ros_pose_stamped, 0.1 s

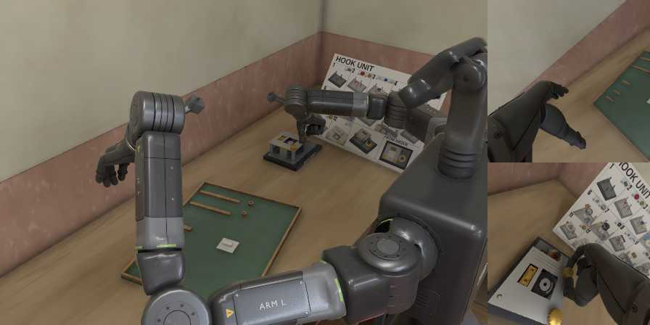R 548 -398 63, 1 0 -100, 2 -100 0, 6, tips 12 32 106, 20 62 108, 6 43 64, -10 41 57, -22 41 52. L 480 333 326, 0 0 -100, -100 0 0, 96, tips 15 12 123, 21 -106 124, 4 -106 125, -13 -107 122, -28 -104 102. Base. Camera -126 750 845, 53 -65 -55, -78 -63 -1
right_pose: {position: {x: 0.5482, y: -0.3976, z: 0.0635}, orientation: {x: 1.000, y: 0.012, z: 0.003, w: 0.000}}
right_gripper: {position: 0.0061}
right_thumb: {thumb_x: 0.0118, thumb_y: 0.0317, thumb_z: 0.1065}
right_index: {index_x: 0.0196, index_y: 0.0624, index_z: 0.1079}
right_middle: {middle_x: 0.0064, middle_y: 0.0434, middle_z: 0.0637}
right_ring: {ring_x: -0.0098, ring_y: 0.0407, ring_z: 0.0572}
right_little: {little_x: -0.0218, little_y: 0.0412, little_z: 0.0519}
left_pose: {position: {x: 0.4798, y: 0.3328, z: 0.3256}, orientation: {x: 0.707, y: -0.707, z: 0.000, w: 0.001}}
left_gripper: {position: 0.0960}
left_thumb: {thumb_x: 0.0151, thumb_y: 0.0120, thumb_z: 0.1231}
left_index: {index_x: 0.0211, index_y: -0.1057, index_z: 0.1242}
left_middle: {middle_x: 0.0040, middle_y: -0.1062, middle_z: 0.1253}
left_ring: {ring_x: -0.0125, ring_y: -0.1069, ring_z: 0.1215}
left_little: {little_x: -0.0281, little_y: -0.1044, little_z: 0.1022}
base: {forward: 0.0000, left: 0.0000, turn_left: 0.000}

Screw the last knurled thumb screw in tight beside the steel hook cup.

right_pose: {position: {x: 0.5484, y: -0.3974, z: 0.0633}, orientation: {x: 1.000, y: 0.010, z: 0.002, w: 0.000}}
right_gripper: {position: 0.0000}
right_thumb: {thumb_x: 0.0148, thumb_y: 0.0367, thumb_z: 0.1045}
right_index: {index_x: 0.0196, index_y: 0.0574, index_z: 0.1059}
right_middle: {middle_x: 0.0064, middle_y: 0.0434, middle_z: 0.0647}
right_ring: {ring_x: -0.0099, ring_y: 0.0408, ring_z: 0.0571}
right_little: {little_x: -0.0215, little_y: 0.0413, little_z: 0.0515}
left_pose: {position: {x: 0.4801, y: 0.3330, z: 0.3254}, orientation: {x: 0.707, y: -0.707, z: 0.000, w: 0.001}}
base: {forward: -0.0001, left: 0.0000, turn_left: 0.000}
